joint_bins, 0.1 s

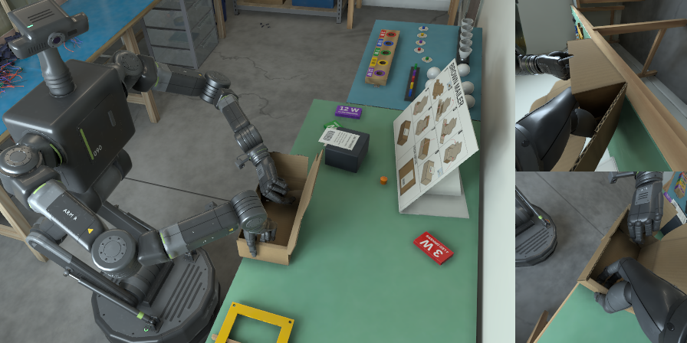R joints 76 20 -72 66 84 -82 -52, 548 -90 839, 2 -32 -95, -7 94 -32, 5, tips 14 37 123, 23 56 124, 1 58 123, -10 43 56, -22 41 51. L joints 48 43 -61 100 39 -28 -46, 584 121 835, 83 5 -56, -6 100 -1, 0, tips 16 -41 124, 23 -54 125, 7 -52 125, -10 -43 56, -22 -42 51. Torso joints 261. Base. Camera 873 -703 1825, -30 64 -70, 94 34 -9

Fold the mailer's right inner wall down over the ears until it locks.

128 128 128 128 128 128 128 0 128 128 128 128 128 128 128 128 128 128 128 128 128 128 128 128 128 128 128 128 128 128 1 128 128 128 128 128 128 128 128 128 128 128 128 128 128 128 128 128 128 128
